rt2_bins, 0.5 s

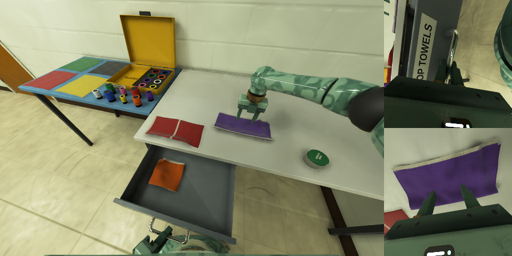R 621 -263 857, 0 0 -100, -31 -95 1, 59. L 195 87 697, 66 -55 -51, -53 14 -84, 12. Base. Head 0 49. Camera 173 0 1300, 66 0 -75, 0 -100 0

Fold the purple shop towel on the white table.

0 130 128 102 128 128 128 117 128 128 128 128 128 128 255 128 128 128 128 128
